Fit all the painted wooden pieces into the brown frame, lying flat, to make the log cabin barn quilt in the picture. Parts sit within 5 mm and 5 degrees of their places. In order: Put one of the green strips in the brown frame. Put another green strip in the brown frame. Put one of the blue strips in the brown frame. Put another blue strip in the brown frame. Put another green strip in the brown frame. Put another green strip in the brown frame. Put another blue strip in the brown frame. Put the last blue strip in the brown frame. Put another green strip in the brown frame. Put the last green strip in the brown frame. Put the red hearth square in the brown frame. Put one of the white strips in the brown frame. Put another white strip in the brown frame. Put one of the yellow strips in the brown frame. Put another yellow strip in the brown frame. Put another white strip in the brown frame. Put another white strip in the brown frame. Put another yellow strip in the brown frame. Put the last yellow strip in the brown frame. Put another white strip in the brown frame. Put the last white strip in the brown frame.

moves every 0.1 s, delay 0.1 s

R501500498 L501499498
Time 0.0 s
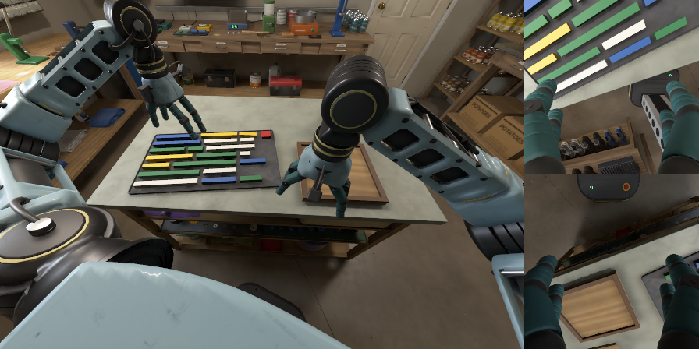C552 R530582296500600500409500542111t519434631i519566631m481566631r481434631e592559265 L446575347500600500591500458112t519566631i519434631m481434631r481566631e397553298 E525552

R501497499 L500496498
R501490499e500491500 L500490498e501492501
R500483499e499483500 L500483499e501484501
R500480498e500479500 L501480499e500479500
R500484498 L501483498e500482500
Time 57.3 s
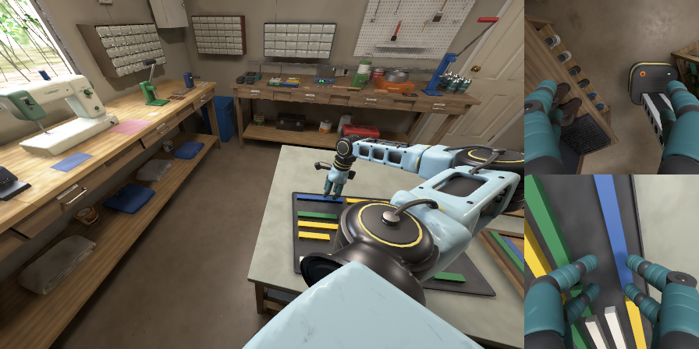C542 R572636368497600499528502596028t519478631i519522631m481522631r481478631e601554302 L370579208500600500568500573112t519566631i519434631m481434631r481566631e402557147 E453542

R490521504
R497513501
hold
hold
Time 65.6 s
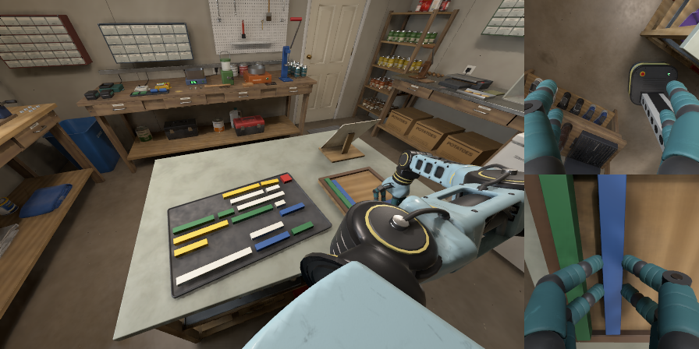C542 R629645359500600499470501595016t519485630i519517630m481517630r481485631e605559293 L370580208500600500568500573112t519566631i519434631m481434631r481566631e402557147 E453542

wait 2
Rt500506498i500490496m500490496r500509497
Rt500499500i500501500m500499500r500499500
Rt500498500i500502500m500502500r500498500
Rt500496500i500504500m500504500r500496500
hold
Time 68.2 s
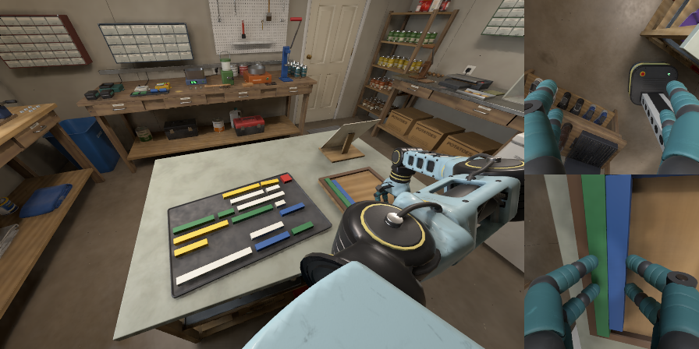C542 R628643352507597479471522593027t519478631i519523631m481523631r481478631e603557298 L370580208500600500568500573112t519566631i519434631m481434631r481566631e402557147 E453542

R496483501
R484477502
R466478501502499501500
R448484499
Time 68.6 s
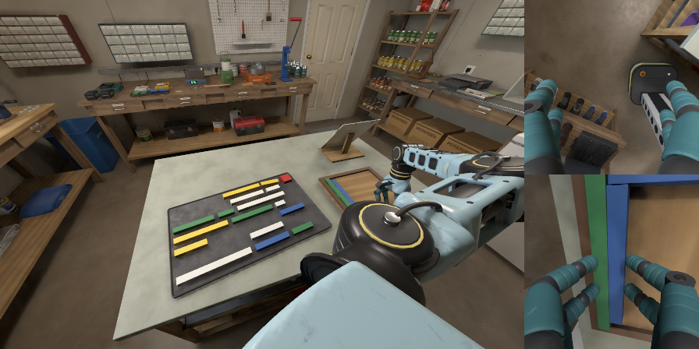C542 R626638353507597479471522593027t519478631i519522632m481522631r481478631e603555297 L370580208500600500568500573112t519566631i519434631m481434631r481566631e402557147 E453542

R436491498503499502500e505492484
R430495498503498502500e503495490
R428498498503498502500e502498493
R428499498503498502500
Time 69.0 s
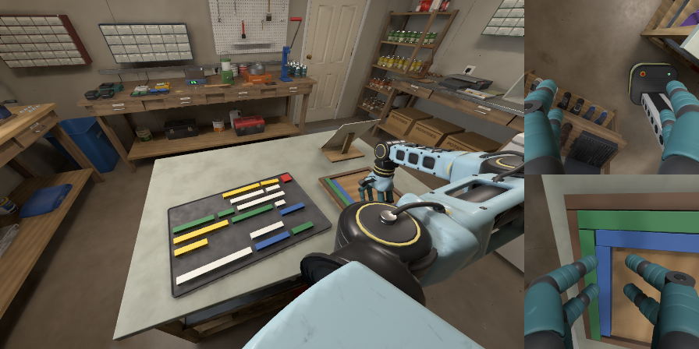C542 R607635353506598482469519593027t519478631i519522632m481522630r481478631e605552292 L370579208500600500568500573112t519566631i519434631m481434631r481566631e402557147 E453542

R427500498503499502500
R427500498503499503500
R427500498503498503500
R428499498503498503500
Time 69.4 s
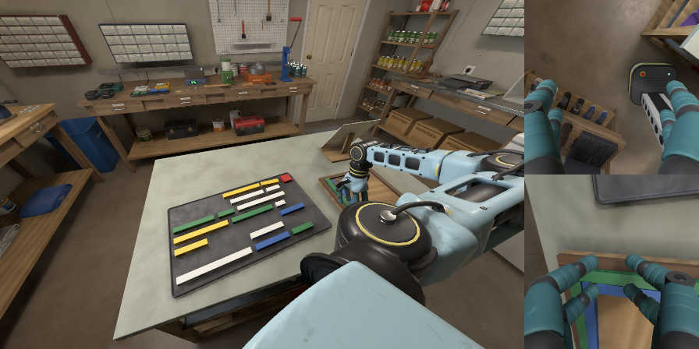C542 R585635353505599485468516593027t519478631i519522632m481522630r481478631e605551293 L370580208500600500568500573112t519566631i519434631m481434631r481566631e402557147 E453542

R428499498503498502500
R428500497503498502500e489508526
R428500497503498502500
R428500498504498503500
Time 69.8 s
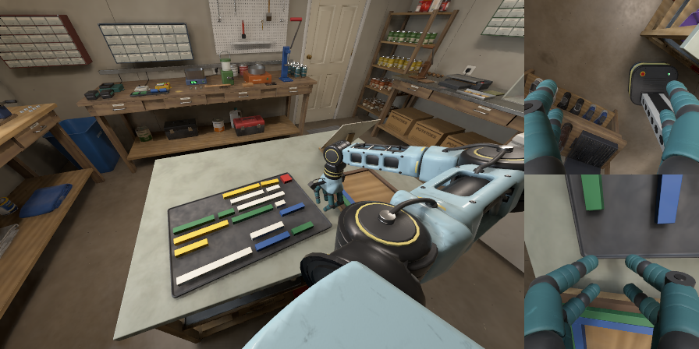C542 R562635352504599489465512593027t519478631i519522632m481522630r481478631e602552300 L370580208500600500568500573112t519566631i519434631m481434631r481566631e402557147 E453542

R428499498
R428499497504499502500
R429499497503498502500
R429499497504498502500
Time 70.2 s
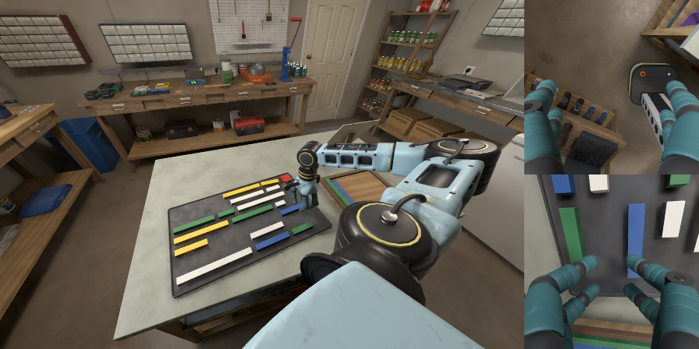C542 R540635352503600493464508593027t519478631i519522632m481522630r481478631e596555310 L370580208500600500568500573112t519566631i519434631m481434631r481566631e402557147 E453542

R429499497503498502500
R429499498504498502500
R429499498
R430502498503498502500
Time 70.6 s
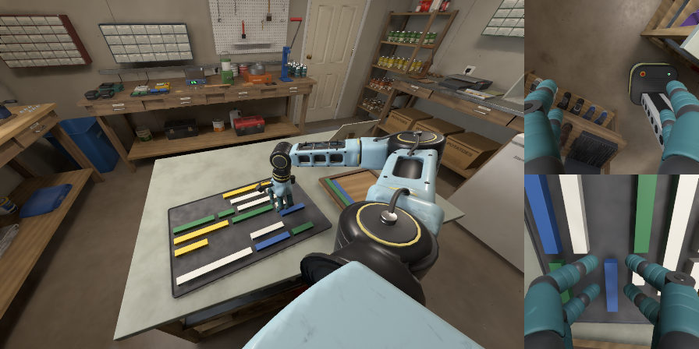C542 R517635352502600496462504592027t519478631i519522632m481522630r481478631e585558323 L370580208500600500568500573112t519566631i519434631m481434631r481566631e402557146 E453542

R433505498503498502500
R445512498503499502500
R464521498503499502500
R482522498
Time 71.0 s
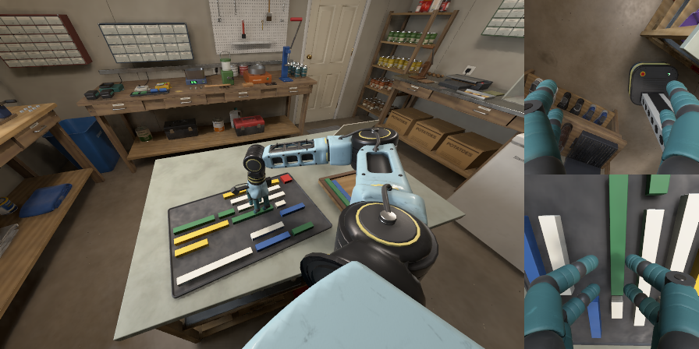C542 R498638352501600499460502592027t519478631i519522632m481522630r481478631e570561333 L371580208500600500568500573112t519566631i519434631m481434631r481566631e403557146 E453542

R495517499
hold
R501503500
hold
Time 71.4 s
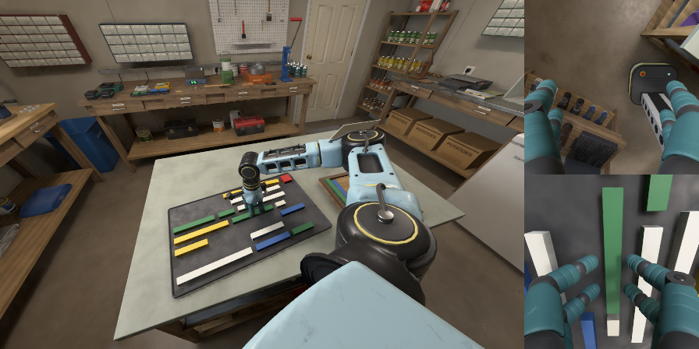C542 R495643351500600500460500592027t519478631i519522632m481522630r481478631e565563335 L371580208500600500568500573112t519566631i519434631m481434631r481566631e403557146 E453542

hold
hold
R500506500
R500512500
R500517500
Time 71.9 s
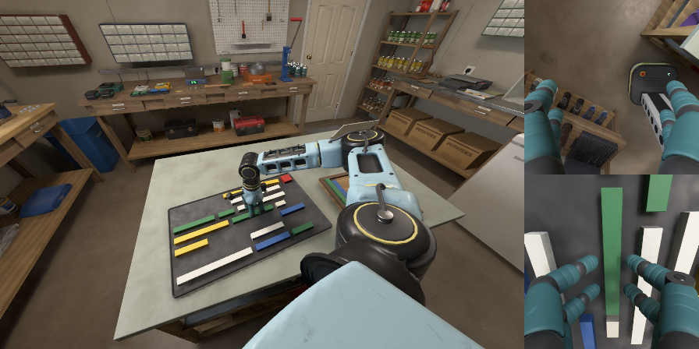C542 R494644352500600500460500592027t519478631i519522632m481522630r481478631e565563335 L371580208500600500568500573112t519566631i519434631m481434631r481566631e403557146 E453542

R500517500
R500512500
hold
hold
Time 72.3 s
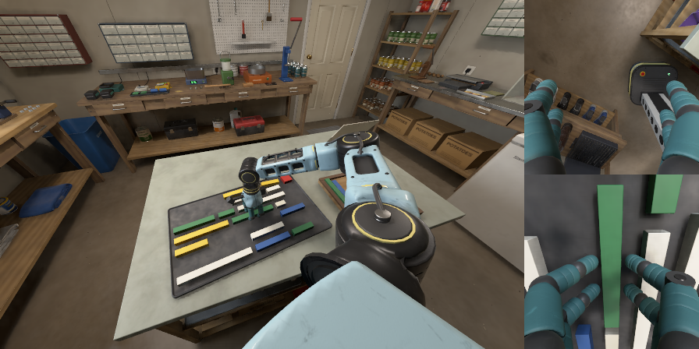C542 R494648352500600500460500592027t519478631i519522632m481522630r481478631e564565335 L371580208500600500568500573112t519566631i519434631m481434631r481566631e403557146 E453542

hold
R501500499
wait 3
Rt500504500i500494499m500497500r500505500
hold
Rm500497500
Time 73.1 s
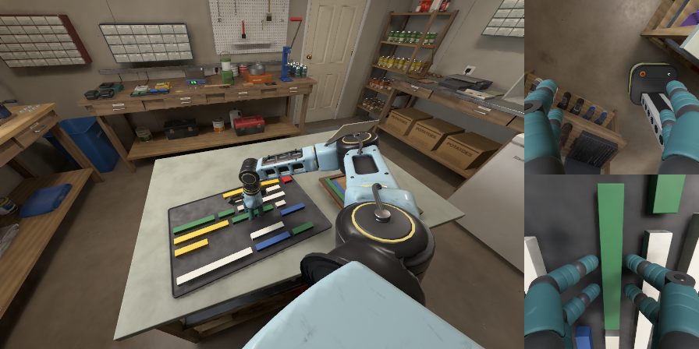C542 R494649352500600500460500592026t519479631i519521631m481521630r481479631e564565335 L371580208500600500568500573112t519566631i519434631m481434631r481566631e403557146 E453542

Rt500504501i500496500m500497501r500504500
Rt500501500i500501500m500497501r500501500
Rt500499500m500496501
Rt500503498i500494498m500496498r500505498
Rt500509497i500486495m500489495r500513495
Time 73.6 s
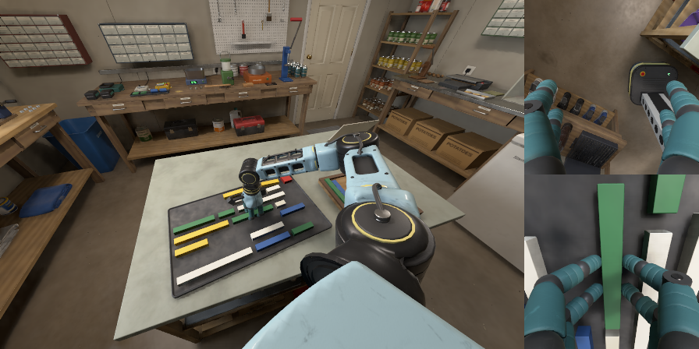C542 R494649352500600500460500592021t519482631i519519631m481518632r481482631e564565335 L371580208500600500568500573112t519566631i519434631m481434631r481566631e403557146 E453542

Rt500514495i500480492m500482492r500520492
Ri500481492m500481492r500520491
R501492500i500481492r500519492
R501479500
R507466501500503500500
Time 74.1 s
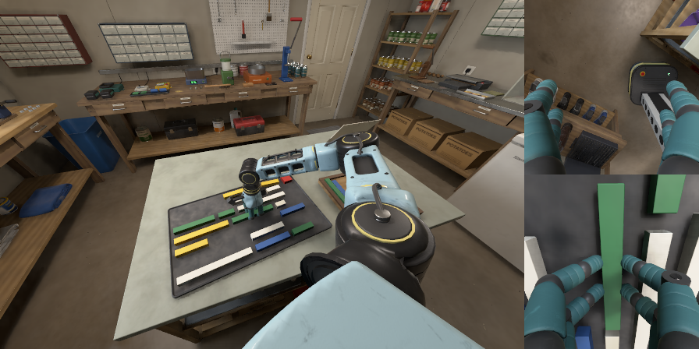C542 R494649352500600500460500591016t519484630i519517631m481517631r481484631e564565335 L371580208500600500568500573112t519566631i519434631m481434631r481566631e403557146 E453542

R519460503500508500500
R536465506499516500500
R553477509499523500500
R565488512499528500500
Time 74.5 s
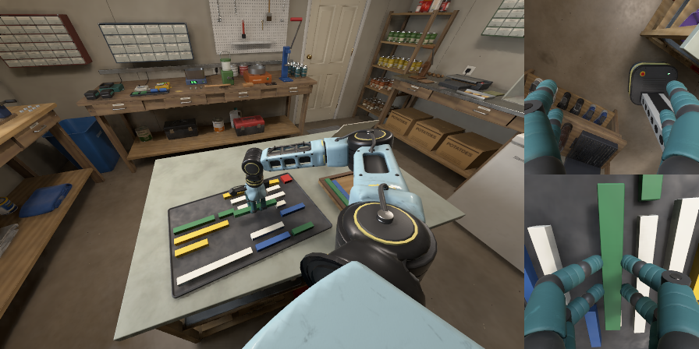C542 R499638353500600501466499594016t519484630i519517631m481517631r481484631e570562333 L371580208500600500568500573112t519566631i519434631m481434631r481566631e403557146 E453542

R572496513500530499500
R574499514500531499500e544491466
R574499513500531499500e540493463 Le498504503
R574499513500532499500e537494463
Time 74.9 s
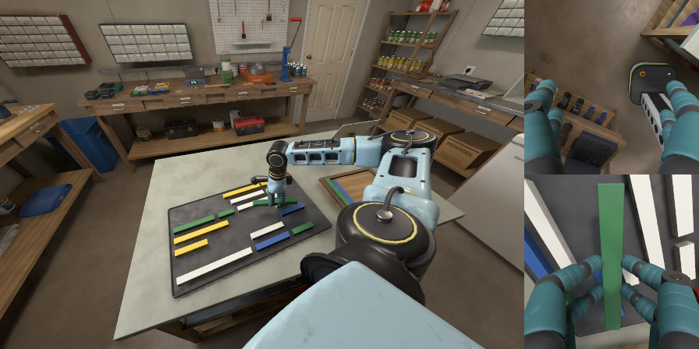C542 R519635357499600500496500600016t519484630i519517631m481517631r481484631e585558323 L371580208500600500568500573112t519566631i519434631m481434631r481566631e402557146 E453542

R574499513500532500500e532495464
R574500513500532500500
R574500513500531500500
R574500513500531499500
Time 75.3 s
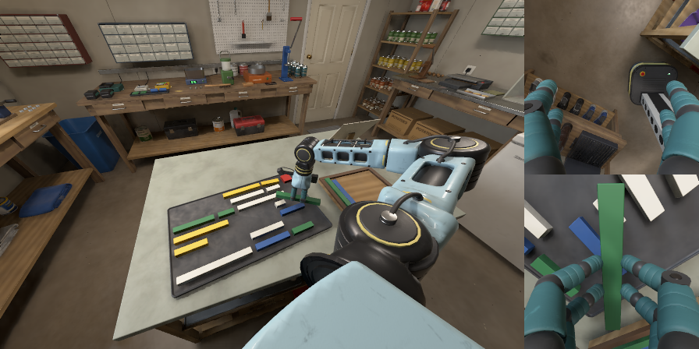C542 R542635361499600500530500595016t519484630i519517631m481517631r481484631e596555312 L370579208500600500568500573112t519566631i519434631m481434631r481566631e402556147 E453542

R574500513500531499500
R574499513500532499500
R574499513500532499500e509500483
R574499513500532499500
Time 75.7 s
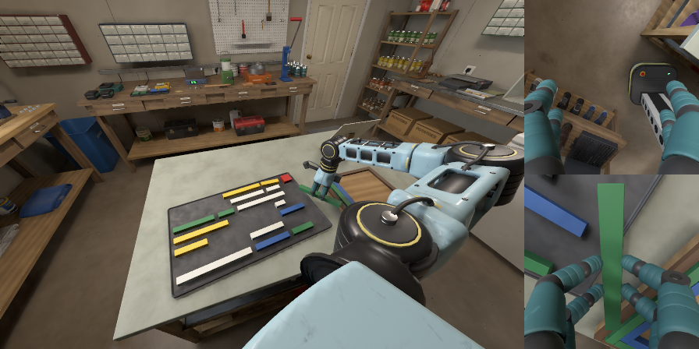C542 R565635366499600500560501580016t519484630i519517631m481517631r481484631e601554303 L370580208500600500568500573112t519566631i519434631m481434631r481566631e402557146 E453542

R574500513500531499500
R574500513500531499500
R574500513501531499500
R565507511501528499500
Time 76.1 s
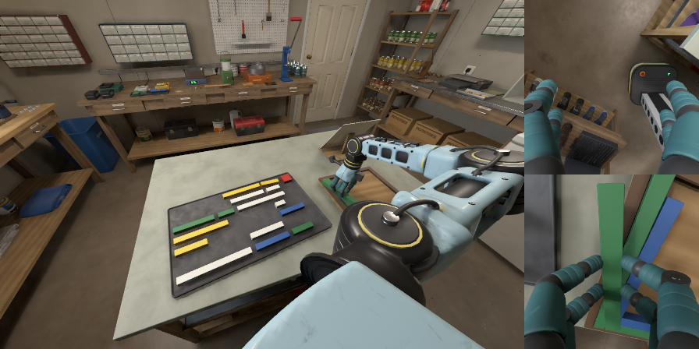C542 R587635370499600499584501555016t519484630i519517631m481517631r481484631e602554300 L370580208500600500568500573112t519566631i519434631m481434631r481566631e402557147 E453542

R550519508501521499500
R532527504501513499500
R517527500501507499500
R508521498
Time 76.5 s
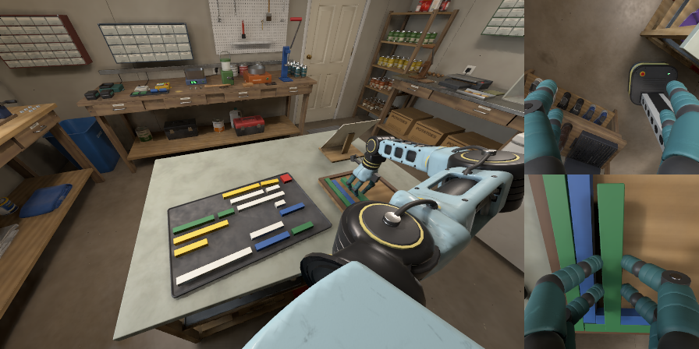C542 R605640373499600499595501531016t519484630i519517631m481517631r481484631e601556302 L370579208500600500568500573112t519566631i519434631m481434631r481566631e402557147 E453542

R502512497
Ri500480491m500482493
hold
hold
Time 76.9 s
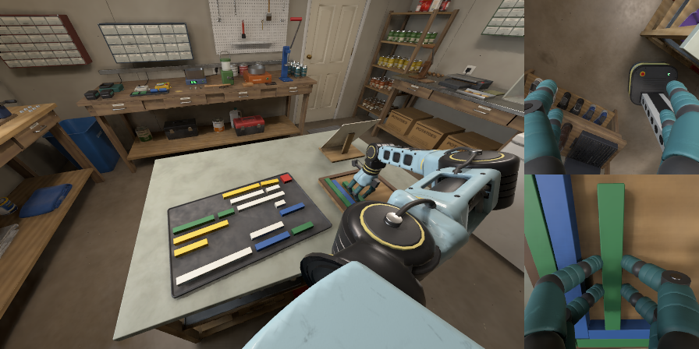C542 R607645372500600500596500529016t519484630i519517631m481517631r481484631e600557304 L370580208500600500568500573112t519566631i519434631m481434631r481566631e402557146 E453542

hold
Rt500506498i500490497m500491497r500510497
Rt500501500i500501500m500501500r500501500
Rt500498500i500502500m500502500r500498500
Rt500496500i500504500m500504500r500496500
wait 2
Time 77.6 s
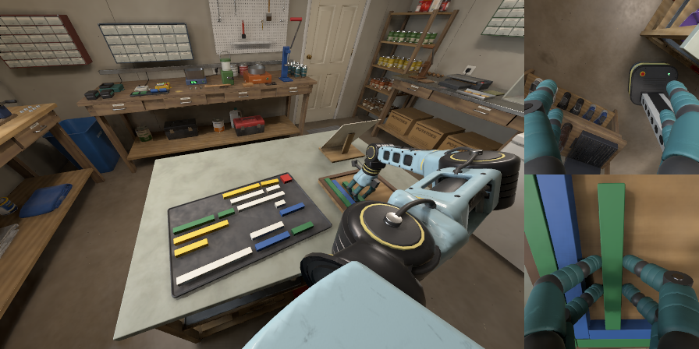C542 R607645372500600500596500529021t519482631i519519631m481520631r481482631e600557304 L370580208500600500568500573112t519566631i519434631m481434631r481566631e402557147 E453542

Rt500498500r500498500
Rr500498500
R502497499498500506500
R504493500494500518500i500501500
R502490500493500523500r500499500
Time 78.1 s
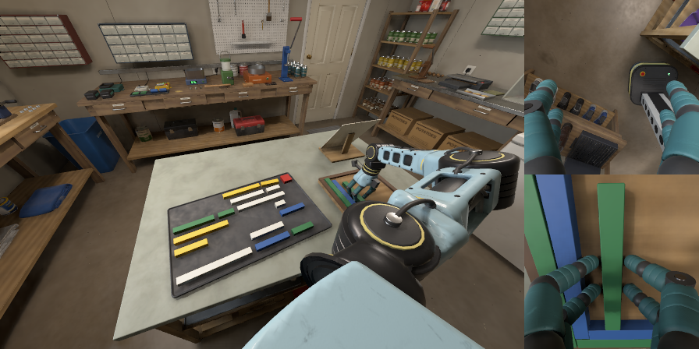C542 R607645372499600500596501529026t519479631i519521631m481522631r481479631e600557304 L370580208500600500568500573112t519566631i519434631m481434631r481566631e402557147 E453542

R496491499495500519500
R488494497t500499500
R482497494e505503491
R481499492e507501488
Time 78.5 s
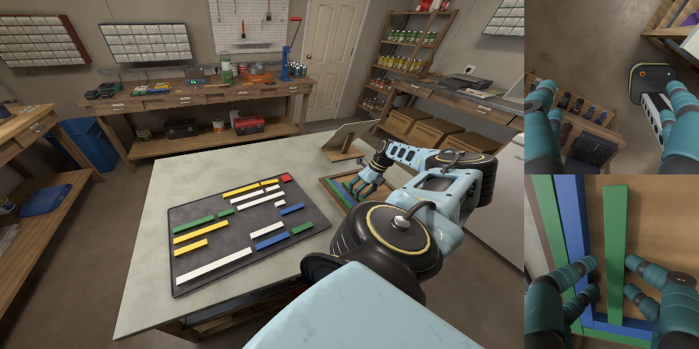C542 R606643372479598494593522528027t519479631i519522631m481522631r481478631e598560307 L370579208500600500568500573112t519566631i519434631m481434631r481566631e402557146 E453542

R485499492e506499489
R492499493
hold
hold
